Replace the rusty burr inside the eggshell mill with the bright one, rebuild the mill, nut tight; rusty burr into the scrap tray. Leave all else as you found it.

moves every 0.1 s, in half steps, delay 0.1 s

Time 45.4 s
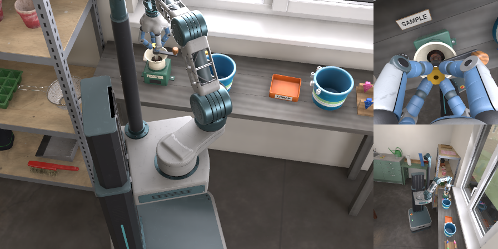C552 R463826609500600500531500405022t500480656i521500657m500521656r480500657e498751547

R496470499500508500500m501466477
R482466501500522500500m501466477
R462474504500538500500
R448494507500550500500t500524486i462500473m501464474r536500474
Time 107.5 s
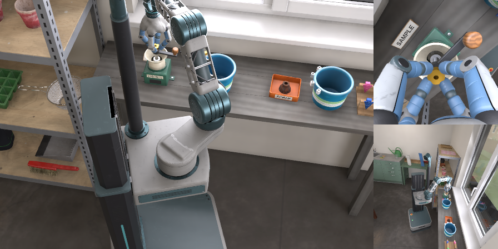C552 R463827610500600500469500405021t500481656i520500657m500521657r480500657e498751547

R500502500500618500500
R500502500500618500500
R500502500500618500500
R500502500500616500500
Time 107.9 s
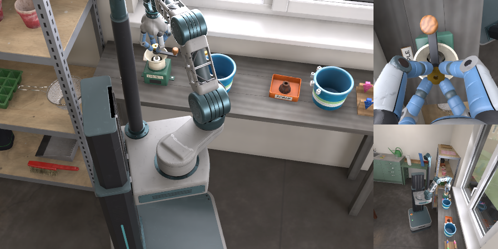C552 R463827609500600500408500462021t500481656i520500657m500521657r480500657e498750547

R500502500500616500500
R500502500500618500500t500529481r547500459
R500502500500618500500
R500502500499616502500
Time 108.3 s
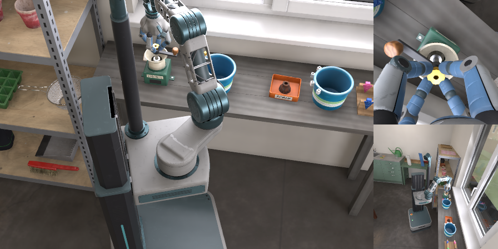C552 R463827609500600501406500535021t500481656i520500657m500521657r480500657e497749546

R500502500499616502500
R500502500499618502500e502504504
R500502500498618499500
R500502500500616500500
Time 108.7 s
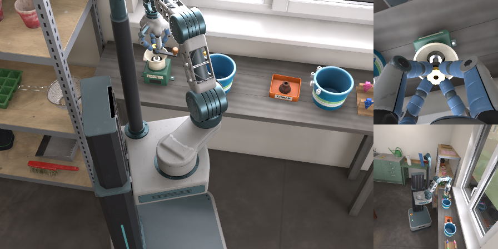C552 R463827609500600500476500597021t500480656i520500657m500521657r480500657e497749546

R500502500500616500500
R500502500499618502500
R500502500499618502500
R500502500500616500500
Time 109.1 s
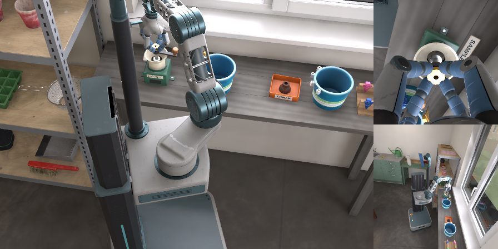C552 R463827609500600500558500581021t500480656i520500657m500521657r480500657e496748547

R500502500500616500500
R500502500500618500500
R500502500500618500500
R500502500502616501500
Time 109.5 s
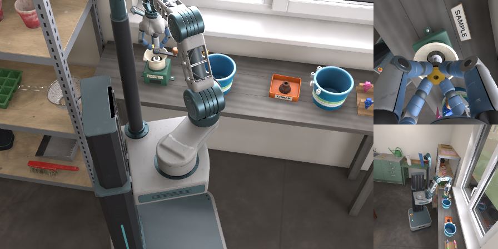C552 R463827609500600500600500509021t500480656i520500657m500521657r480500657e495747547

R500502500502616501500
R500502500500608500500
R500502500500570500500
hold
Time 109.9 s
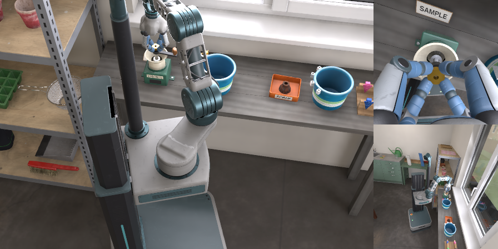C552 R463827609500600500573500432021t500480656i520500657m500521657r480500657e495746547

hold
hold
R501500498500496500500t500515492i473500483m500473483r527500483
R501500498500490500500t500499500i499500500m500499500r499500500
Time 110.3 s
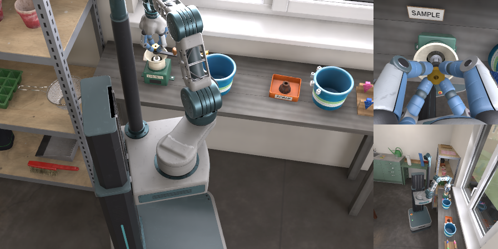C552 R463827609500600500564500423021t500480656i520500657m500521657r480500657e495746546

R501500498500472500500t500498500i502500500m500502500r498500500
R501500498500450500500t500497500i504500500m500504500r496500500
R501500498500420500500t500491500i510500500m500510500r490500500
R500500500500396500500t500489500i511500499m500510500r489500499
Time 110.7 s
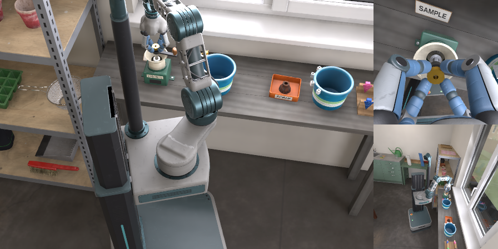C552 R463827609500600500583500444030t500476657i524500657m500525657r475500658e495746546

R500500500500386500500i507500500m500506501r493500500
R500500500500384500500t500497500m500502500r498500500
R500498500500384500500
R500498500500384500500t500501501e507510500
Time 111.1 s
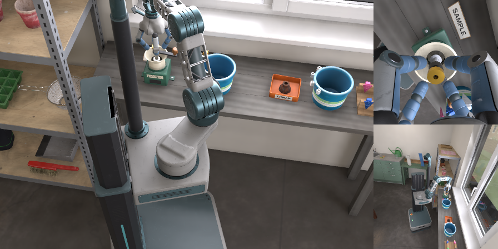C552 R463827609500600500597500523047t500467657i533500657m500533657r467500657e495747546

R500500500500382500500
R501500498500382500500
R500500500500384500500
R500500500500384500500
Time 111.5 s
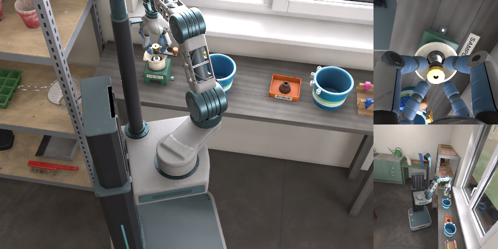C552 R463827609500600500545500589046t500467658i533500657m500532657r467500657e497748546

R500500500500384500500
R500500500500384500500
R500500500500384500500
R500500500501384498500
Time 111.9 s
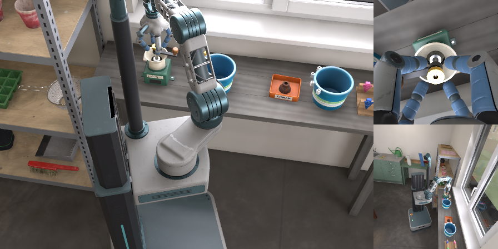C552 R463827609500600500462500592046t500467658i533500657m500532657r467500657e497749547

R500500500501384498500
R498500499500382500500
R500500500500382500500
R500500500501384498500
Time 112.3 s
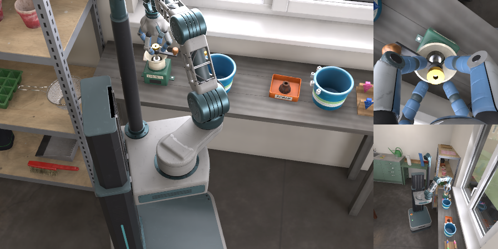C552 R463827609499600500405500531046t500467658i533500657m500532657r467500657e497749547

R500500500501384498500
R500500500500384500500
R501500498500384500500
R501500498501384498500
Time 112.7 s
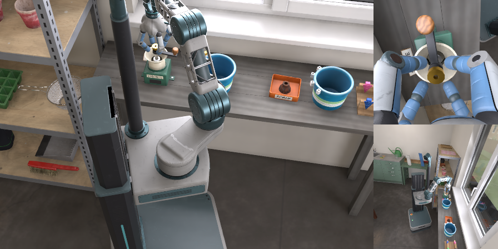C552 R463827609500600500409500458046t500467658i533500657m500532657r467500657e497750547

R498498499501384498500
R500498500500384500500t500507500i494500500m500495500r506500500
R500500500500382500500t500513500i488500500m500489500r512500500
R500500500500392500500t500513499i488500500m500489500r512500500
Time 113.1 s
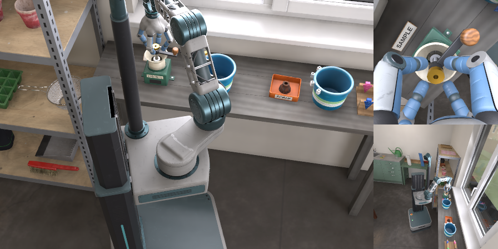C552 R463827609500600500483500401039t500471658i530500658m500530657r470500658e498750547

R498500499500434500500t500506499i489500500m500488500r511500500
R501500498500488500500t500500499i495500500m500498500r501500500
R501500498500550500500t500514493i481500490m500482490r519500490
R500502500500596500500t500527484i464500474m500465475r537500474e503506500
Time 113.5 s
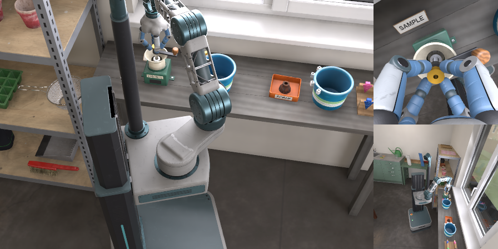C552 R463827609500600500516500401026t500478658i522500659m500522658r477500659e498751547

R500500500500618500500t500535476i453500459m500454461r548500459
R501498498500622500500t500534477i454500461r547500461
R500498500500622500500m500455463
R498498499500622500500t500533478
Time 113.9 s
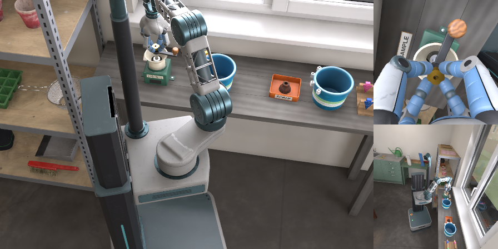C552 R463828609500600500437500423021t500480656i520500657m500521657r479500657e498751547

R498498499500622500500
R500498500500620500500
R500498500500620500500
R500498500500622500500
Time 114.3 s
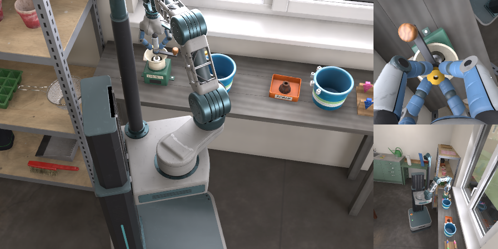C552 R463828609500600500401500490021t500480656i520500657m500521657r480500657e498750547

R500498500500622500500
R500498500500620500500
R500498500500620500500
R500498500499622502500
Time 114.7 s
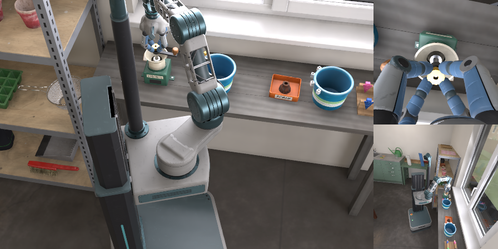C552 R463828609500600500438500578021t500480656i520500657m500521657r480500657e497749547

R500498500499622502500
R500498500500620500500
R500498500500620500500
R500498500500622500500
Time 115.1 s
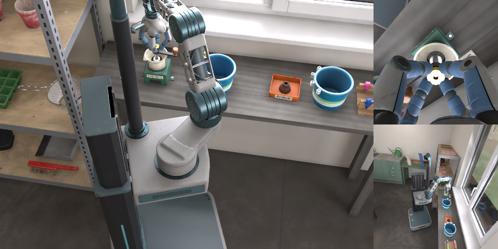C552 R463828609500600500511500599021t500480656i520500657m500521657r479500657e496748547

R500498500500622500500
R500498500502622501500e503502500
R500498500502620501500
R500498500502620501500
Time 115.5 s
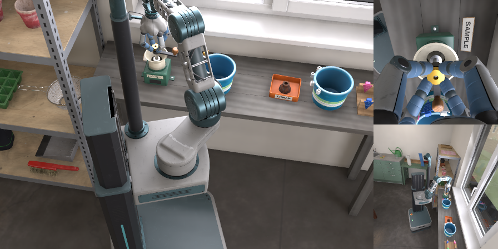C552 R463828609500600500590500544021t500480656i520500657m500521657r480500657e496748547

R500498500500622500500
R501498498500622500500t500532479i455499461m499455462r547499460
R501498498500620500500
R501498498500612500500
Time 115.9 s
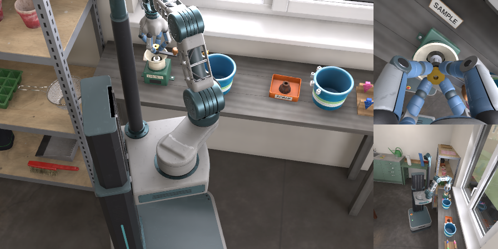C552 R463828609500600500591500458021t500480656i520500657m500521657r480500657e495747547

R501498498500572500500
R501498498500528500500
hold
hold
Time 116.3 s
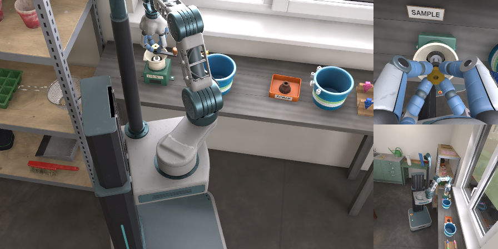C552 R463828609500600500564500423021t500480656i520500657m500521657r480500657e495747547

R501498498500496500500t500525485i463499473m499463474r538499472
R501498498500490500500t500509496i486500493m500486493r514500493
R501498498500472500500t500499500i501500500m500501500r499500500
R501498498500452500500t500497500i503500500m500503500r497500500
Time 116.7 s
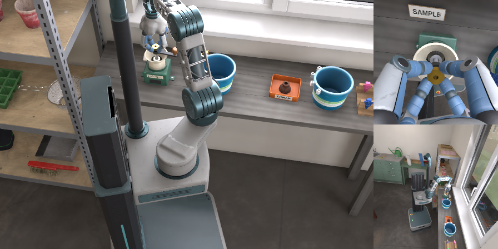C552 R463828609500600500569500427023t500479657i521500657m500522657r479500657e495747547

R500498500500422500500t500496500i504500500m500505500r495500500
R500500500500396500500t500490500i511500500m500511500r489500500
R500500500500386500500t500490500i509500500m500508500r491500500
R500500500502384501500t500494500r495500500
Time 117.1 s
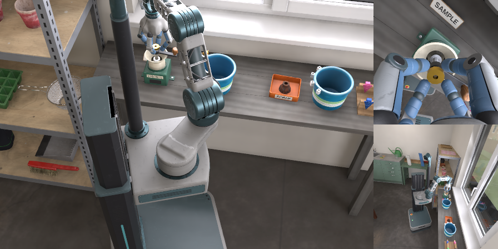C552 R463828609500600500598500481040t500471657i529500658m500530657r470500658e495747547

R498500499502382501500i502500500
R500500500500382500500
R500500500500384500500
R500500500500384500500
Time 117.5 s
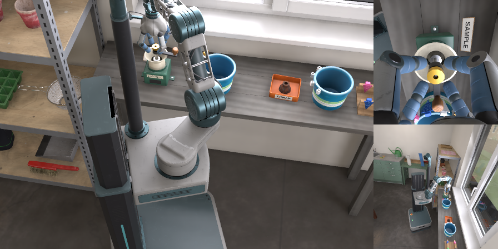C552 R463828609500600500578500562046t500467657i533500658m500532657r468500658e496748547

R501498498500384500500
R500498500500384500500
R500500500500384500500
R500500500501382498500
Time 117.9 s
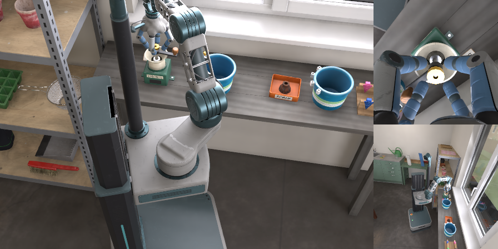C552 R463828609500600500504500600046t500467657i533500658m500532657r468500658e497748547

R500500500501382498500
R498500499500384500500
R500500500500384500500
R501500498500384500500
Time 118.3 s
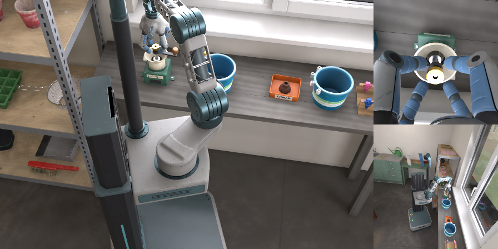C552 R463828609500600500427500568046t500467657i533500658m500532657r468500658e497749547

R501500498501384498500
R500500500501384498500
R500498500500384500500e503510502
R500498500500384500500
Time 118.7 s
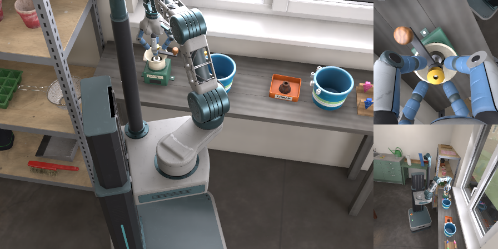C552 R463828609500600500401500489046t500467657i533500658m500532657r468500658e497749547

R501500498500384500500
R498500499501382498500
R500500500501382498500
R500500500500384500500t500505501i494500500m500495501r506500500
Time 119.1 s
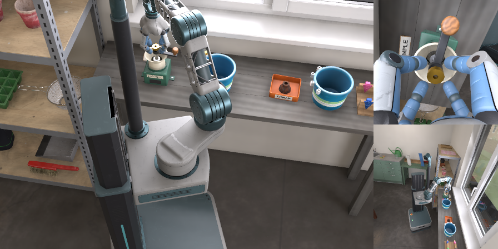C552 R463828609500600500444500417046t500467657i533500658m500532657r468500658e498751547

R500500500500384500500t500511501i488500500m500489501r513500500
R500500500500392500500t500512500i488500500m500488500r513500500
R500500500500434500500t500507499i494500499m500493499r506500499
R500500500500488500500t500509495i487500493m500486493r514500493
